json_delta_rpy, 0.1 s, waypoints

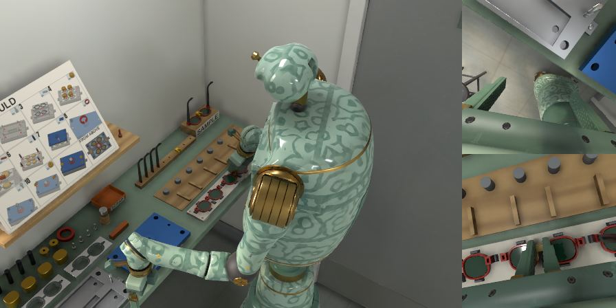R 288 -386 861, 40 -14 -91, -33 -94 0, 13. L 387 263 910, 0 0 -100, 0 -100 0, 110. Base. Camera -93 1138 2321, 18 -73 -66, -97 -26 1

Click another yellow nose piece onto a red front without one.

{"right": {"position": {"x": -0.4, "y": 0.5, "z": -12.2}, "rotation": {"roll": -0.2, "pitch": 0.2, "yaw": 0.3}, "grip": 0.00}, "left": {"position": {"x": 0.3, "y": 0.3, "z": 0.0}}, "base": {"forward": -0.1, "left": -0.2, "turn_left": 0.0}}
